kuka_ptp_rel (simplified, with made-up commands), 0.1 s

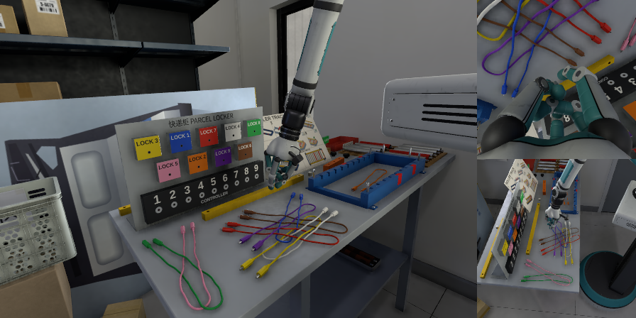R joints -20 47 111 55 16 -64, 534 235 103, 11 29 -95, 84 49 25, 19, tips 0 13 128, 16 -5 147, -14 -19 82, 11 -12 105, -16 -5 147. Torso joints 826. Base. Camera -134 502 386, 94 -23 -27, -25 -97 -7

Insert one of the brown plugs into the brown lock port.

PTP_REL {A1 0.70, A2 0.60, A3 -0.55, A4 1.78, A5 1.69, A6 3.98}
GRIP(30.6)
SET_thumb({thumb_x 0.0, thumb_y 0.9, thumb_z -1.5})
